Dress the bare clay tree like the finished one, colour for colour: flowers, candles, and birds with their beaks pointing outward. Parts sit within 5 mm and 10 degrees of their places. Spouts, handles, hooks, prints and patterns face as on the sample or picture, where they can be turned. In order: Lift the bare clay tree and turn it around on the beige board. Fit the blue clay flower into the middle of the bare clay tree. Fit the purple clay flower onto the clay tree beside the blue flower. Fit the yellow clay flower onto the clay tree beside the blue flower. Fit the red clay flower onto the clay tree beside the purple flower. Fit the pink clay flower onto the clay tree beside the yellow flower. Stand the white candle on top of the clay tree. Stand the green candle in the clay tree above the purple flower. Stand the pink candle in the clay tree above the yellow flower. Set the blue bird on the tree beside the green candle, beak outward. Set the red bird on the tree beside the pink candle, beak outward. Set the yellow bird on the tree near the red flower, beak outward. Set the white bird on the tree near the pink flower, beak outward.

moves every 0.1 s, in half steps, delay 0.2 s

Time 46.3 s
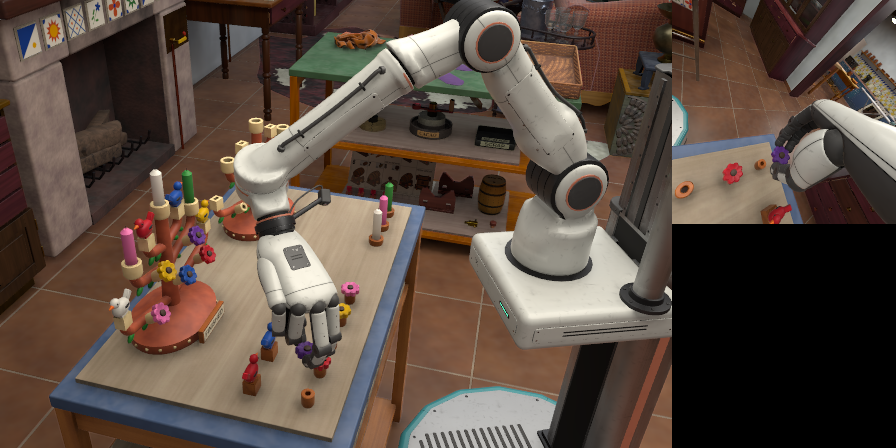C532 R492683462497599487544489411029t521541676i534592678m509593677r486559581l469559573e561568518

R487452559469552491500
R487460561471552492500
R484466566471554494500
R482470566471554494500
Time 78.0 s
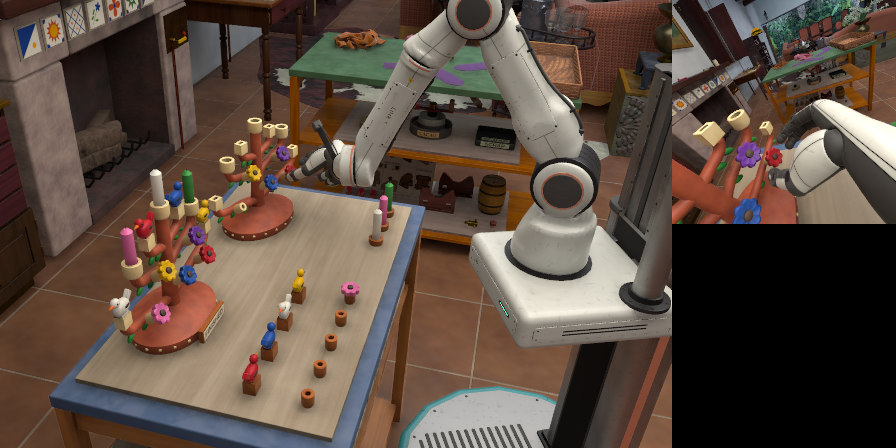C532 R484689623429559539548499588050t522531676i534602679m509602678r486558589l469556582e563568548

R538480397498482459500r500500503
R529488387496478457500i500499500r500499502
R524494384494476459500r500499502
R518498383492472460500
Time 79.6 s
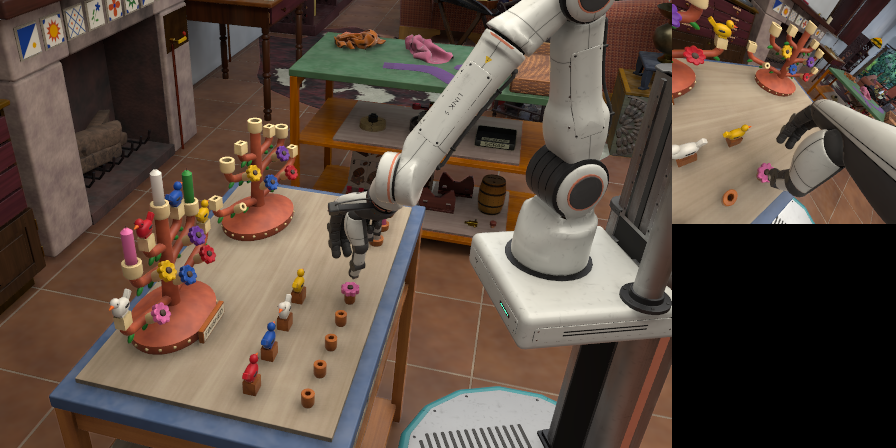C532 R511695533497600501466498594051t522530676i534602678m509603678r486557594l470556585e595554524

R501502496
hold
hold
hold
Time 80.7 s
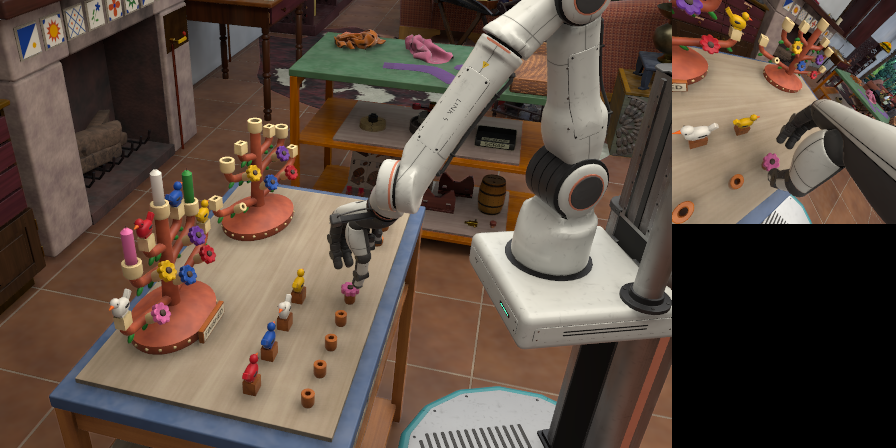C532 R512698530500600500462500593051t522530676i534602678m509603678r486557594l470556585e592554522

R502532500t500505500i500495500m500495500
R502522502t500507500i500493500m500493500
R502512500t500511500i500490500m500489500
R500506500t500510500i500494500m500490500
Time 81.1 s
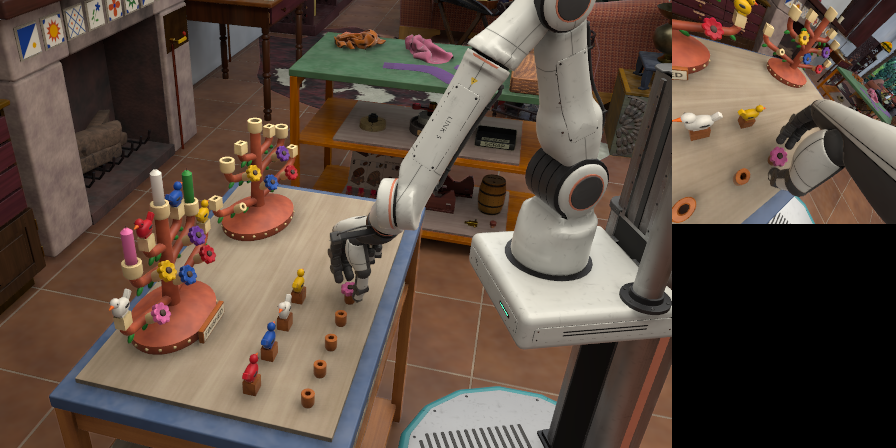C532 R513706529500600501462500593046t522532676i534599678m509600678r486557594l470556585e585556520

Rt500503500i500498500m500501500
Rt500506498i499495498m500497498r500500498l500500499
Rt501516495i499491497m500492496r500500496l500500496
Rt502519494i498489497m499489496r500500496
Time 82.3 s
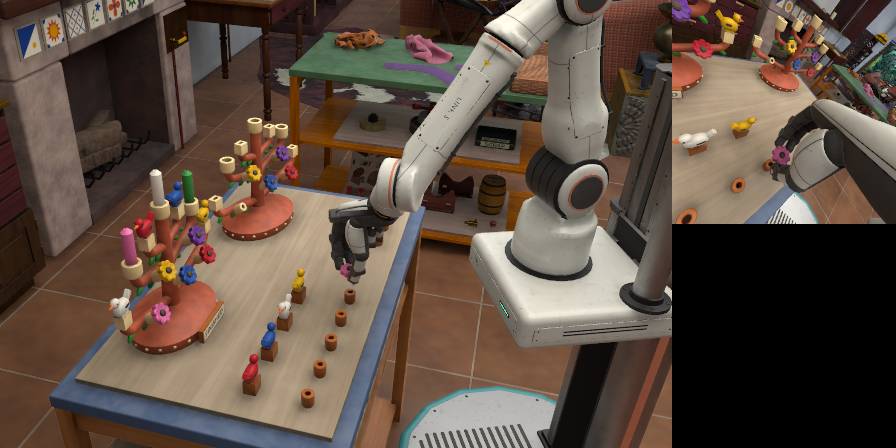C532 R511692531493600498472500596030t521541676i534591678m509593677r486558583l470558575e599553525

R464458551489550531500l500501498
R457470556491550531500
R452480562491550533500r499502499
R448490563491550533500
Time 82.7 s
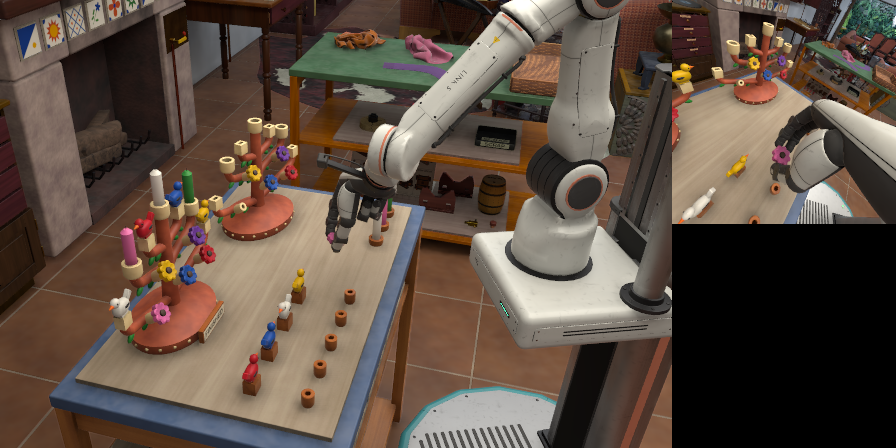C532 R502681540469595496508506599030t521541676i534591678m509593677r486559580l469559572e601553527

R444498564491550533500
R442506564491550533500
R440514564491550533500
R440518560491550533500
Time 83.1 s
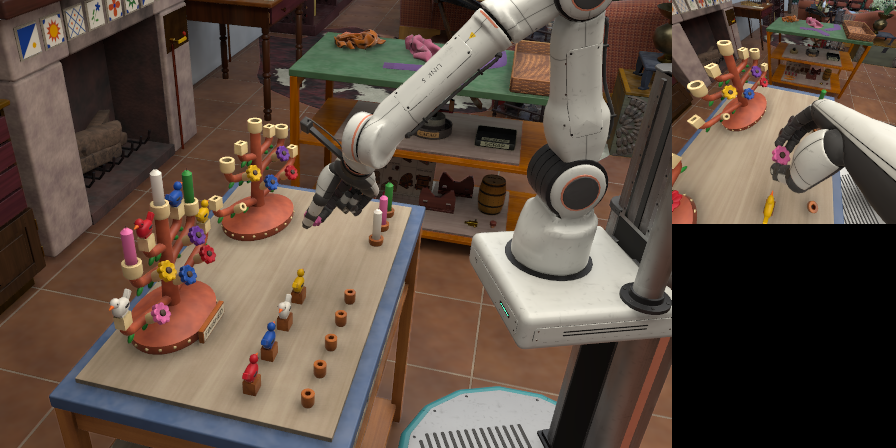C532 R489679554447585505541520589030t521541676i534591678m509593677r486561579l469560572e591554527

R441520556491550535500
R444522552491548535500
R446522548491546531500
R449520545492540527500
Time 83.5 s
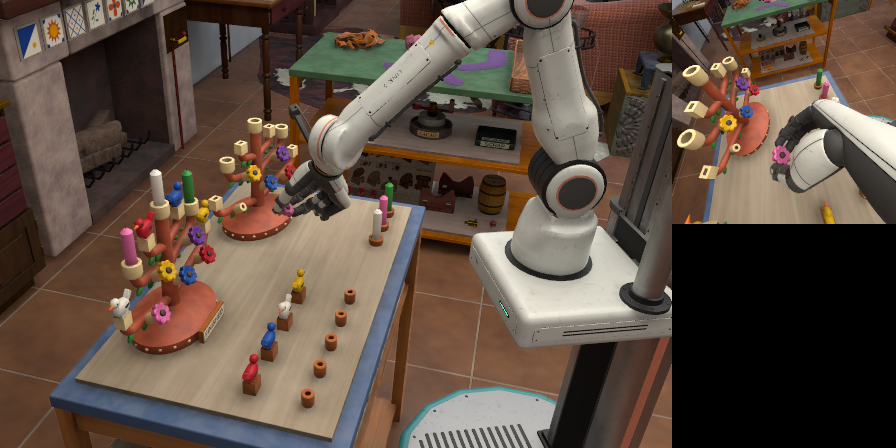C532 R477682566434573519561537570030t521541676i534591678m509593677r486561579l469560572e579558528

R454516539494534523500
R463512533495522517500
R472508524497512510500
R486504514
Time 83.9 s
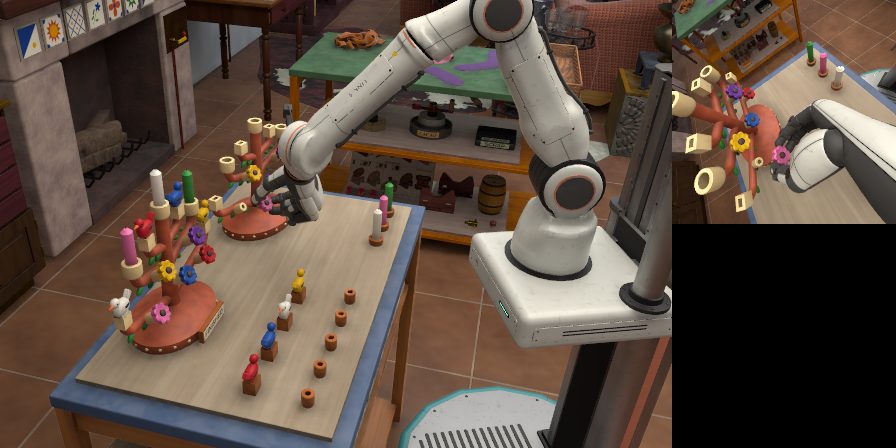C532 R465686577429560537570554546030t521541676i534591678m509593677r486561579l469560572e566564530

Rt503519495i498490497m500491497
Rt503516496i498491498m500492497
Rt502514497i498492498m500493498
hold
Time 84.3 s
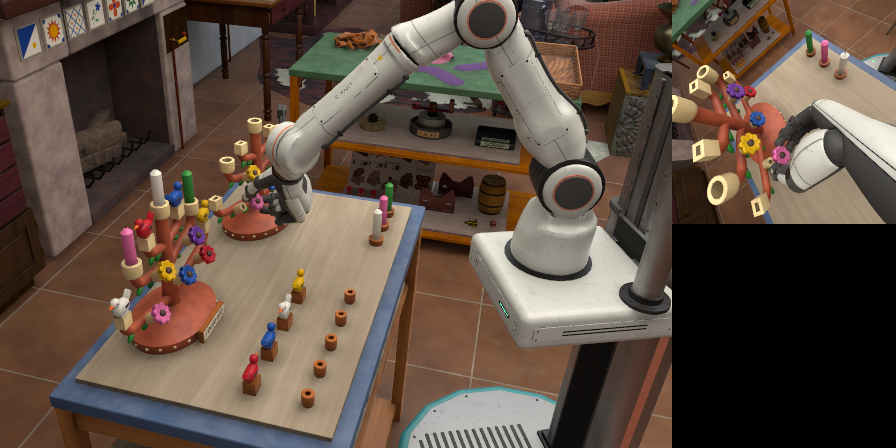C532 R461687580429558540571557542030t522541676i534591678m509593677r486561579l469560572e562567532

hold
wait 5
R504496501
hold
hold
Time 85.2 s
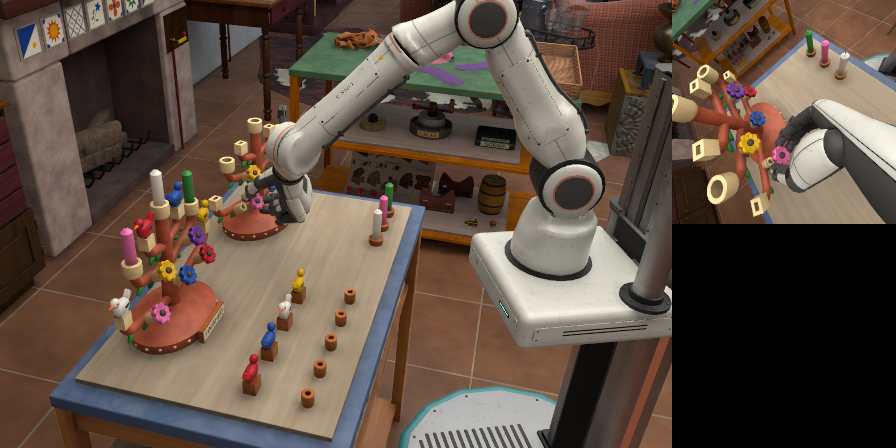C532 R461687580429558540570557542031t522540676i533592678m509592678r486561579l469560572e562567532

hold
R500500500
R495502503
R493502505502498498500
R493502507
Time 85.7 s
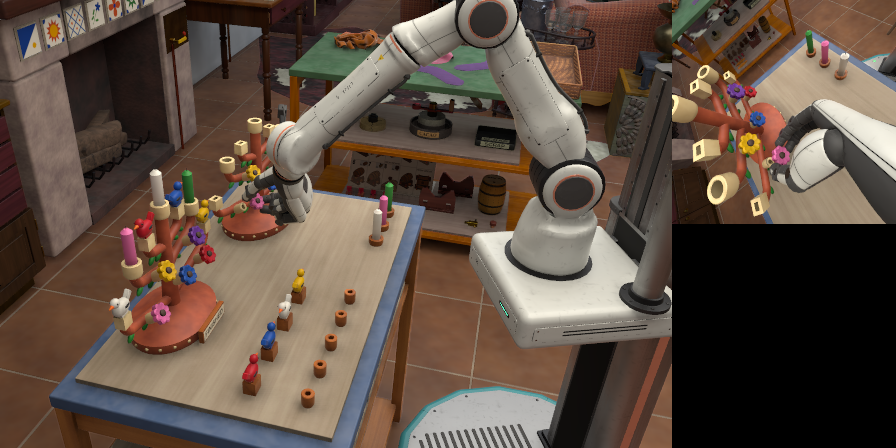C532 R460687581429558540571557542031t522540676i533592678m509592678r486561579l469560572e562567532

R495502507
R495504507500500498500
R495504505
R493504505
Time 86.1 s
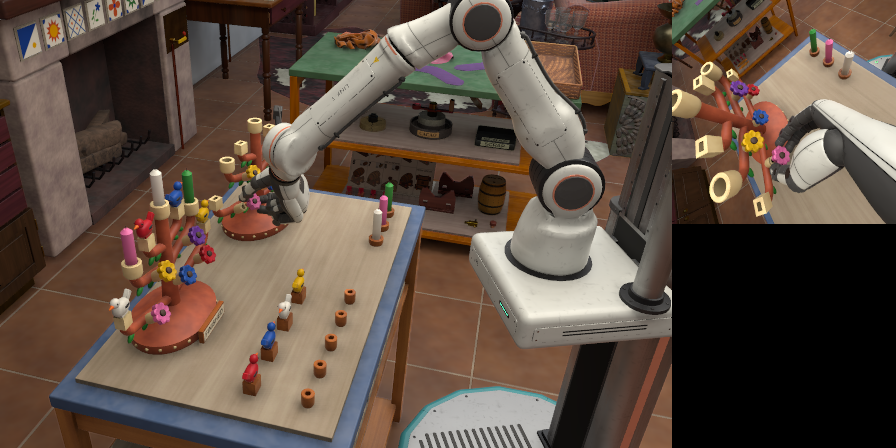C532 R458688582430559540571556543031t522540676i533592678m509592678r486561579l469560572e559568532

R493504505
R493504505
R495504503t500515496i499492498
R493504505t501517496i499491498m500492497
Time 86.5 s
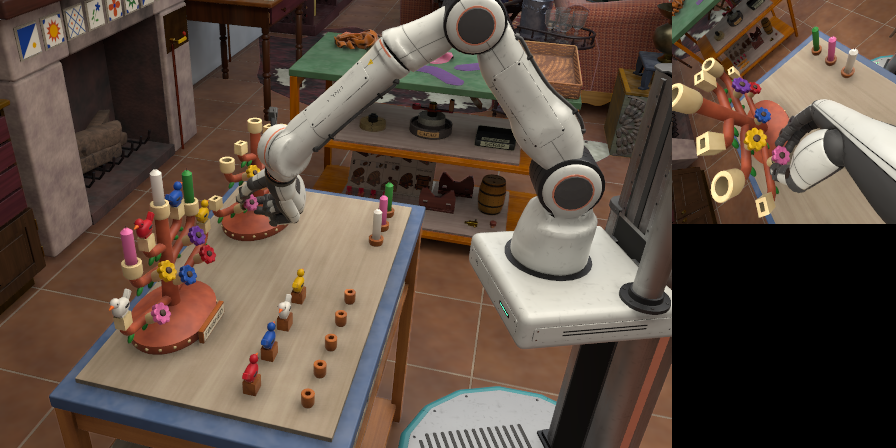C532 R457690583430559540571555543031t522540676i533592678m509592678r486561579l469560572e558570533

R493504505t501515496i499492498m500493497
R493506505
R495506505
R495504505
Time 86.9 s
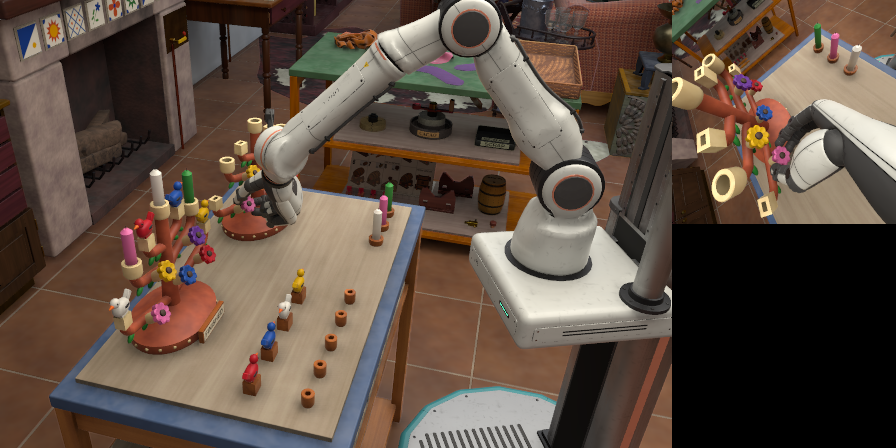C532 R455691584430559540571555543031t521540676i534591678m509593677r486561579l469560572e556571533

R495502505
R495502503
Rt502517496m500492498
Rt503519495i499491497m500491497
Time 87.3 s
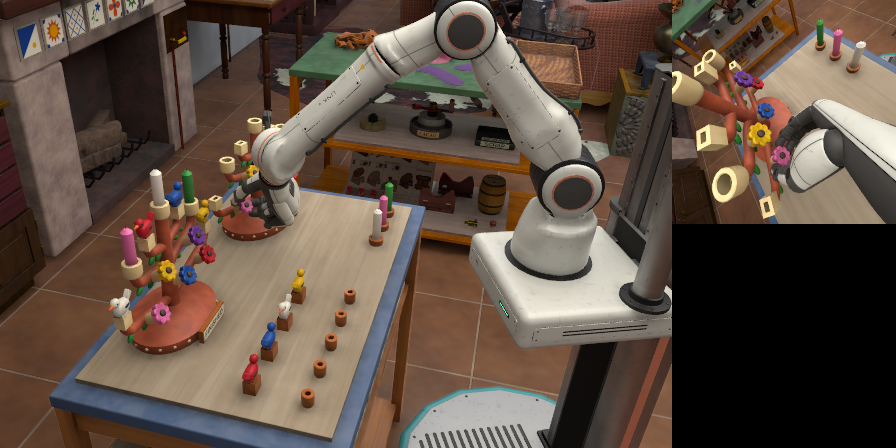C532 R454692585430559540571555543030t521540676i533591678m509593677r486561579l469560572e554572534

Rt503522494i499490497m500490496
Rt503523494i498489497m499489496
Rt503521494i498490497m499490496
Rt502511497i499495498m500495498
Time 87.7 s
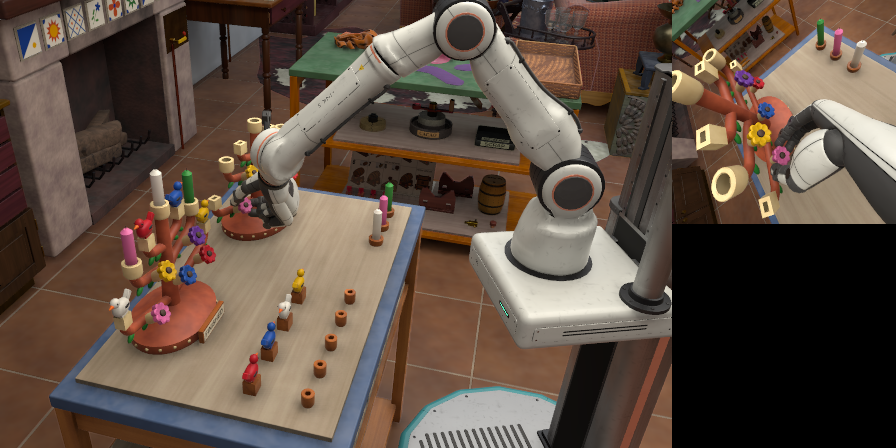C532 R453692585430559540571556543030t521540676i534591678m509592677r486561579l469560572e554573534

R504498499t500501500i500499500m501500500
Rt500499500i500501500m501501500
Rt500499500i500501500m500502500
Rt500499500i500502500m500502500
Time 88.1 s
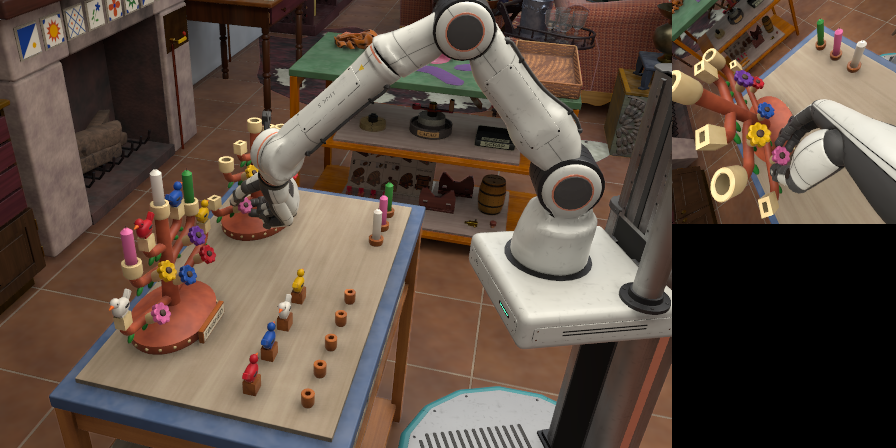C532 R453692585430559540571556543032t521539676i534592678m509593677r486561579l469560572e554572534

Rt500498500i500503500m500503500
Rt500493500i500509500m500506500r500498503l500499502
Rt500494500i500507500r500497509l501497508
R511490496i500505500m500504500r500499507l501498505
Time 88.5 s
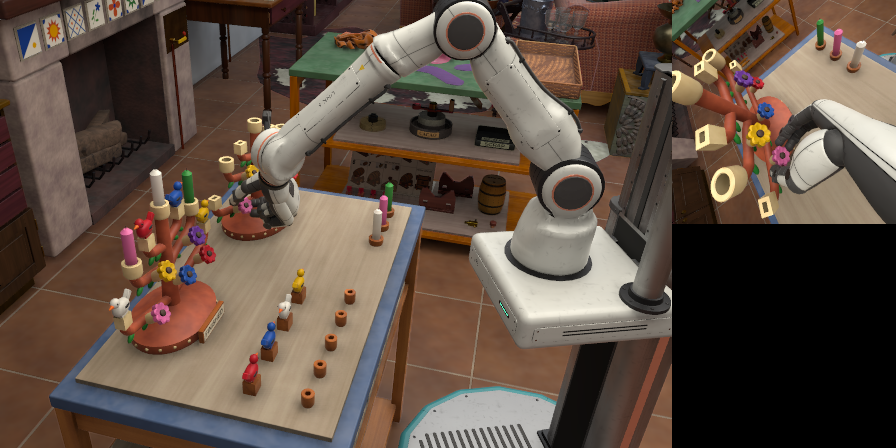C532 R454692585430559540571556543038t521536676i534595678m509596677r486561580l469560572e554572534

R522480487t500502500i500499500m500500501r500499510l501498509
R537470483501486496500t501506500i500496500m500496500r500499507
R547466487503468490500m500495500
R548468493506454489500t500504500i500496500m500495500
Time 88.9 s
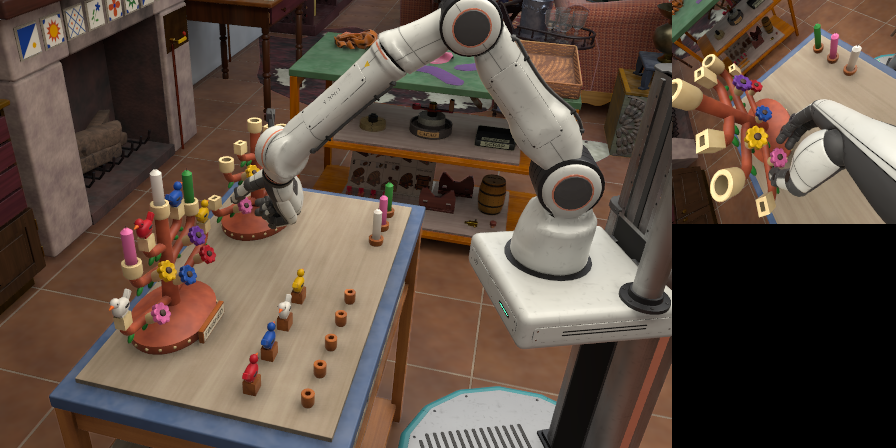C532 R458689582429560537570555546044t521534676i534599678m509599678r486557592l469556583e559568533

R545472499508446487500t500499500i499500500m500499500
R542476502510444485500t500506499i499497500m500497499r500500498l501500499
R540476504512444486500t500502500i500497500m500498500r500500501l501500500
R540476506514444486500t500505499m500497499r500500499
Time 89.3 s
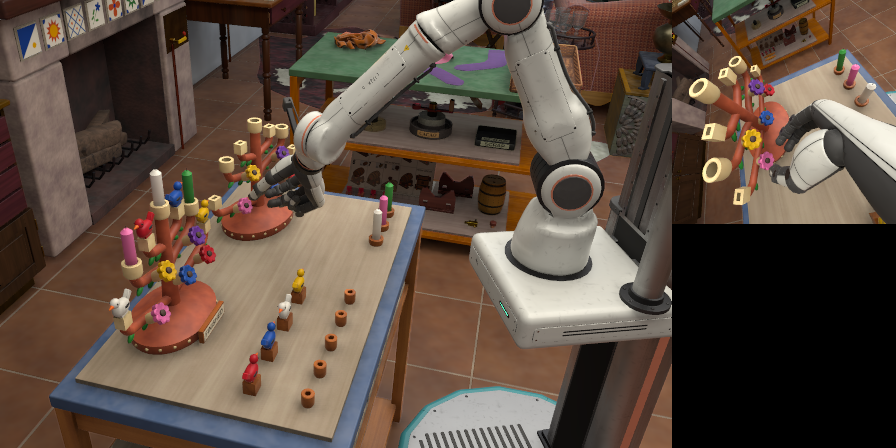C532 R467683580425565512552545573036t522538676i533596678m509595678r486557593l470556584e576559534

R541476508514444488500t500497500i501500500m500501500r500500501
R541478508516446488500t500502500i500499500m500499500
R541478508520446489500t501509498i499495499m500496499r500500497l500500497
R543478509522446489500t501516496i499492498m499492498r500500496l501500496
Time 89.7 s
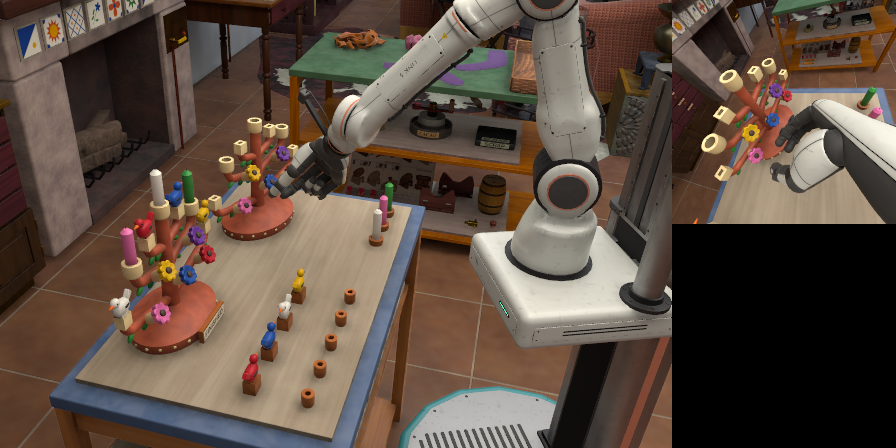C532 R474679580430571491524535591032t522540676i534594678m509594677r486557593l470556584e587556534

R545480509522446489500t499496501i500502500m500502501r500500501l500500501
R545482509524448489500t499490503
R543484509526450490500
R539486508524454491500
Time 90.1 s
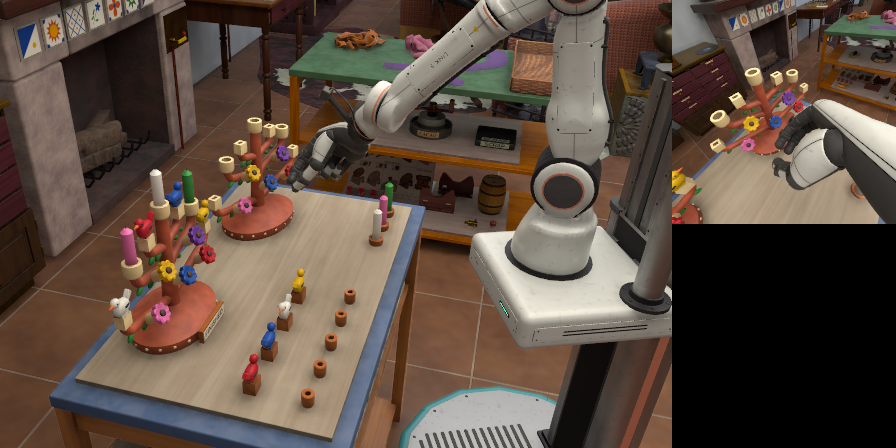C532 R484676582443579476486519597024t522546675i533591677m509591677r486557592l470556583e599553534

R533490507519462493500
R530492505517468493500
R534494505520464491500
R540494506522456491500
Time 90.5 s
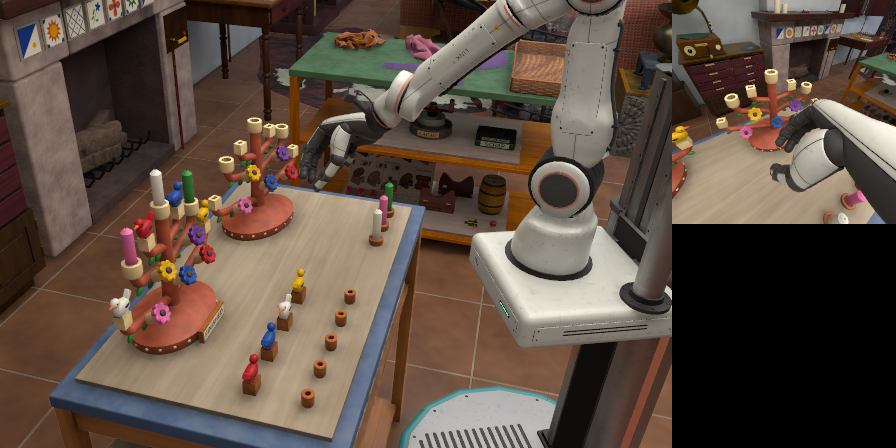C532 R494673583458587474453504588033t521539677i534594678m509594678r486557594l470556584e607552531

R544498507524450489500
R544500507526450490500
R544502505526448490500
R542506504524448489500
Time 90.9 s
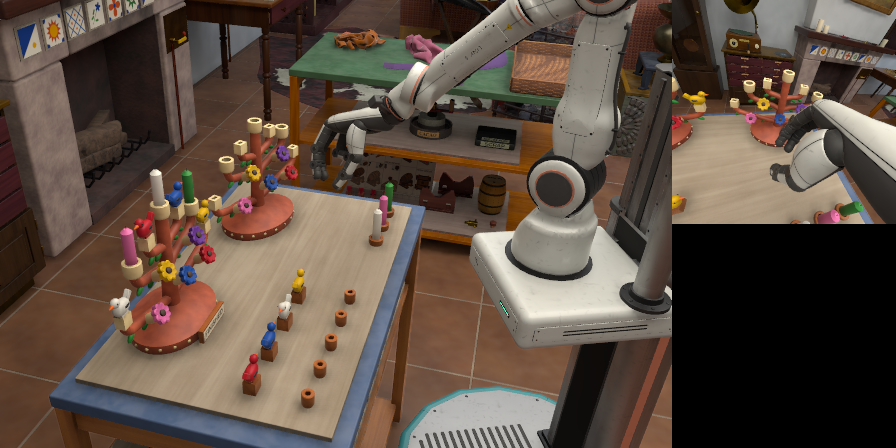C532 R502673584471593477428495570033t521539677i534594678m509594678r486557594l470556584e610552529

R542510504524448487500
R540512502522446487500
R540514502520446489500
R538516502518444491500
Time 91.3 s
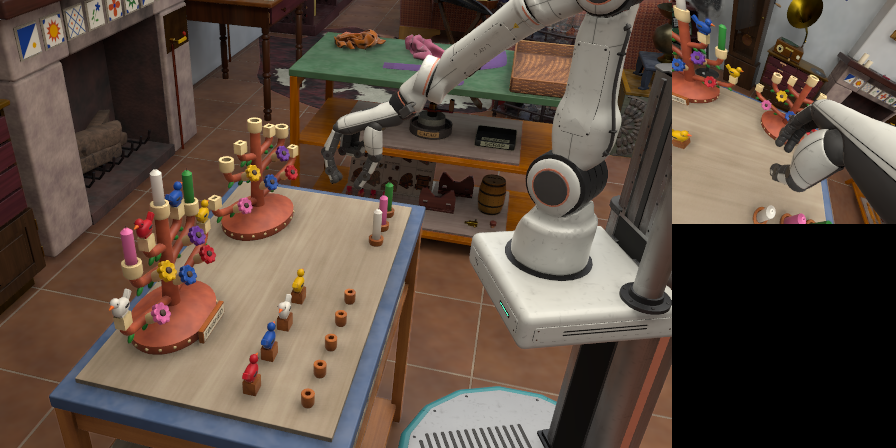C532 R513675586487599488405491530033t521539677i534594678m509594678r486557594l470556584e611552529

R538518502518444491500
R536520501513444492500
R536524499509448491500
R534526501507454493500
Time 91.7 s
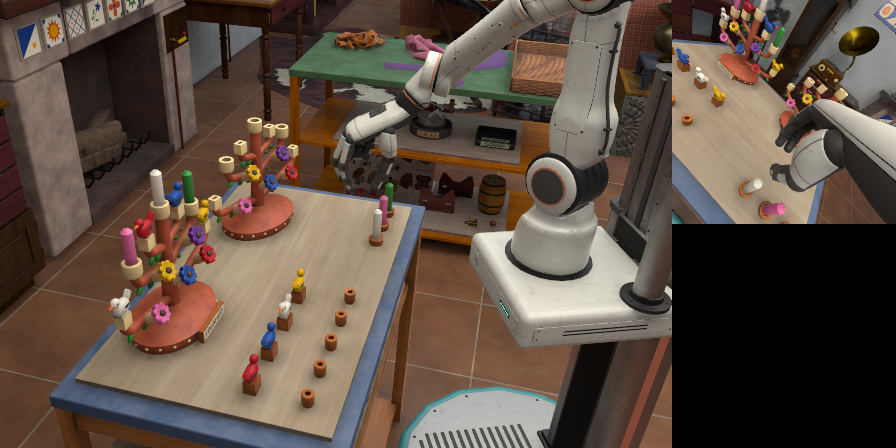C532 R521678587495600498400495493033t521539677i534594678m509594678r486557594l470556584e608552531

R530528501503466494500
R526528500497480493500
R518520501497490495500
R508508499
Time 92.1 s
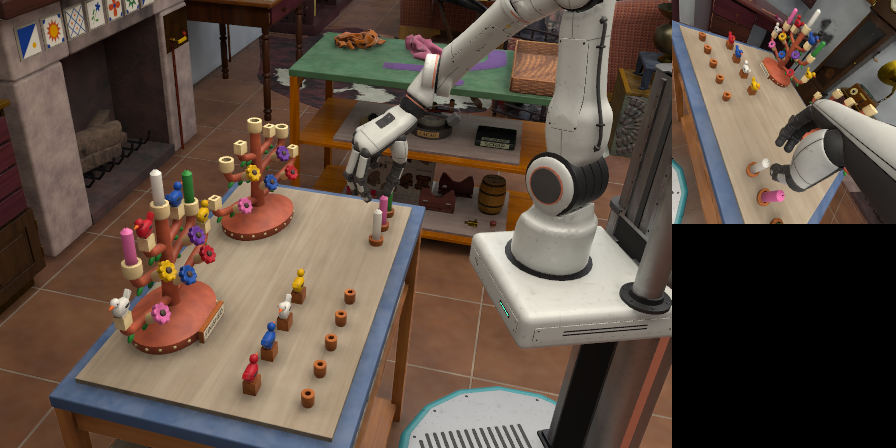C532 R529684587499600501408500462033t521539677i534594678m509594678r486557594l470556584e603553539

R502502500
hold
hold
hold
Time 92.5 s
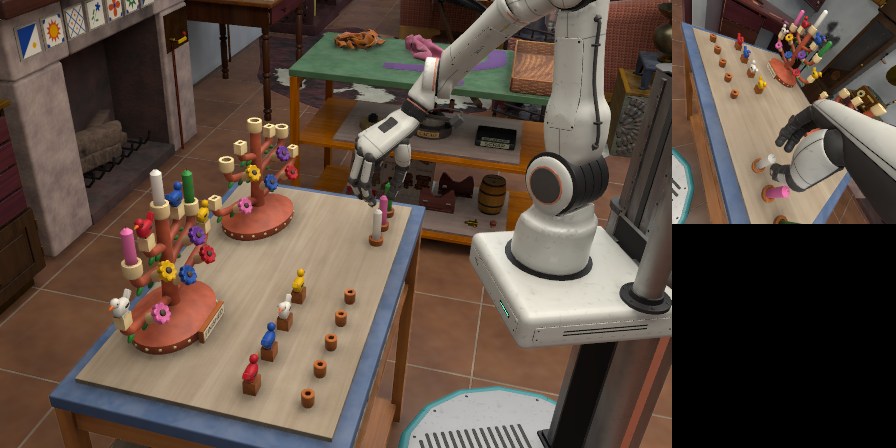C532 R530685587500600500408500460033t521539677i534594678m509594678r486557594l470556584e603553541

hold
R498500498
hold
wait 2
R500514498t500502500i500501501
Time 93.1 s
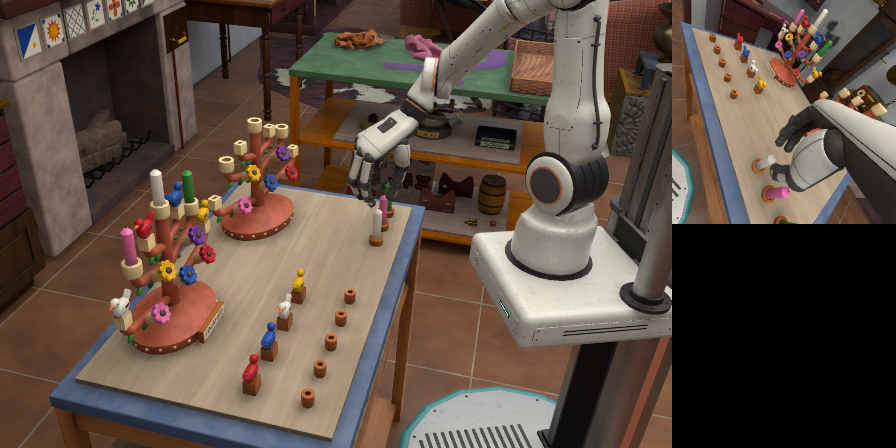C532 R530686587500600500408500461033t521539677i534594678m509594678r486557594l470556584e602553541

R499530496498500500500t500506499i500499500m500497499r500500499l500500499
R497544495t500501500i500499500m500498500r500500501l501500500
R499548496498502500500t500503500i500498500m500499500r500500499
R501540496t501507498i500496499m500497499r500500497l500500498
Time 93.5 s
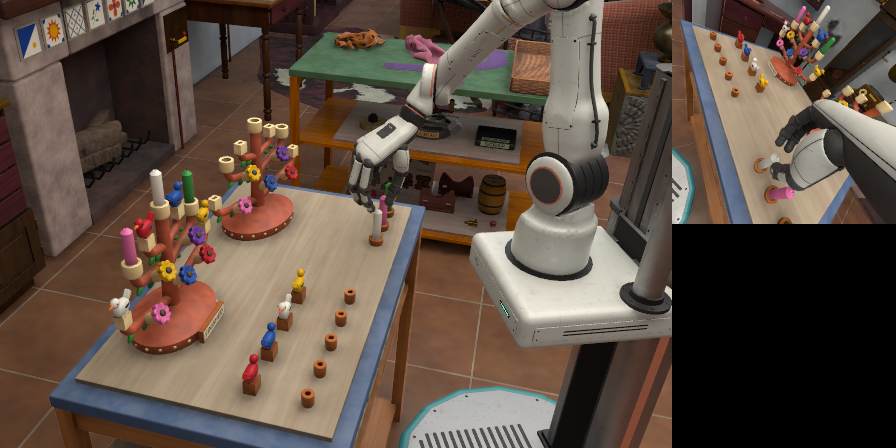C532 R529690587500600499408500461029t521543676i534594678m509592677r486557593l470556584e601554543

R500526498t500504500i500496500m500496500r500500501l500500501
R500514500t500502500i500496500m500496500r500500501l500500501
R500506500t499500501i500497501m500497501
R500502498t500502500i500496500m500496500
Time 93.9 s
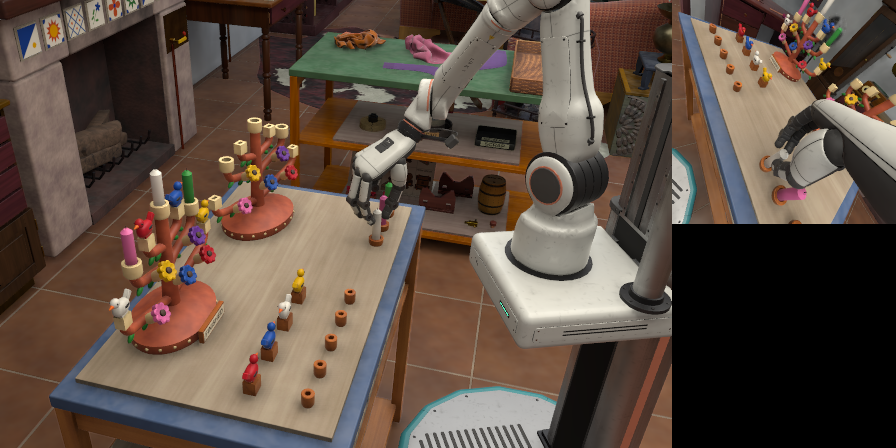C532 R529698586501600498408500461020t522547676i534589678m509588678r486557594l470556584e596556549

Rt500503500i500495500m500495500
Rt500504500i500495500m500495500
Rt500499500i500495500m500499500
R500496500i500495500m500501500
